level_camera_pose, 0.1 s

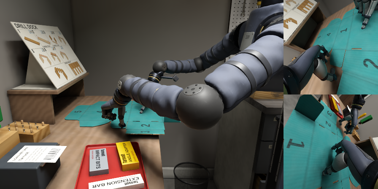R 21 344 976, -18 98 8, -46 -1 -89, 61, tips 12 -6 124, 13 95 127, 6 45 63, -10 42 56, -22 41 51. L -104 341 774, -5 100 7, 61 8 -79, 29, tips 16 -16 107, 16 -78 108, 6 -44 74, -10 -40 66, -21 -39 59. Base. Camera 339, 0 27 96, 100 0 0
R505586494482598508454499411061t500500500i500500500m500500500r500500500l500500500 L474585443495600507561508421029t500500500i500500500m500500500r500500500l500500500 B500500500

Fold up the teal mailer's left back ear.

R505591495483598509454500411046t503516503i502490502m500500501 L473590444495600507561508422029m500500499r500500499
